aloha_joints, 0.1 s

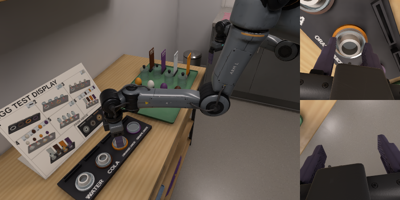R joints 17 -3 -11 80 -1 -97 12, 523 -148 92, 0 0 -100, 0 -100 0, 94. L joints 2 6 55 88 27 -94 -3, 241 619 51, 0 0 -100, 98 -19 0, 48. Torso joints 606. Base. Camera -299 709 680, 71 -32 -63, -44 -89 -4
[0.031, 0.107, 0.959, 1.535, 0.480, -1.648, -0.057, 0.51, 0.296, -0.060, -0.189, 1.399, -0.014, -1.700, 0.212, 1.00, 0.606, 0.000, 0.000, 0.000]

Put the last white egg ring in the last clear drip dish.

[0.024, 0.111, 0.952, 1.551, 0.482, -1.666, -0.053, 0.51, 0.296, -0.060, -0.189, 1.399, -0.014, -1.700, 0.212, 1.00, 0.606, 0.000, 0.000, 0.000]
